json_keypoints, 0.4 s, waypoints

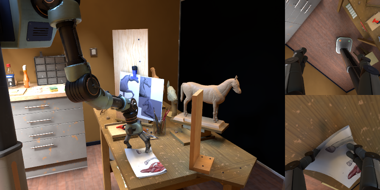R 339 -392 806, 3 -22 -98, 9 -97 22, 71, tips 0 -44 145, 12 44 147, -12 44 147. L 313 327 1377, 0 0 -100, 0 -100 0, 126, tips 0 75 145, 12 -74 147, -12 -74 147. Camera -561 -846 1353, 87 42 -25, 43 -90 -1
{"right": {"points": [335.6, -365.9, 922.9, 334.8, -347.7, 795.8, 343.1, -436.4, 815.9], "thumb": [0.0, -44.4, 145.1], "index": [11.5, 44.1, 146.9], "middle": [-11.5, 44.0, 146.8]}, "left": {"points": [313.4, 327.1, 1497.2, 313.2, 254.1, 1377.2, 313.2, 400.2, 1377.3], "thumb": [0.0, 75.2, 145.4], "index": [11.5, -74.1, 146.5], "middle": [-11.5, -74.1, 146.5]}}

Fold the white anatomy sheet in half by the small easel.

{"right": {"points": [333.7, -361.8, 916.8, 332.1, -342.0, 788.7, 341.7, -436.7, 811.3], "thumb": [0.0, -50.7, 145.6], "index": [11.5, 42.1, 146.9], "middle": [-11.5, 42.0, 146.8]}, "left": {"points": [313.5, 327.2, 1497.4, 313.4, 254.3, 1377.4, 313.4, 400.4, 1377.4]}}
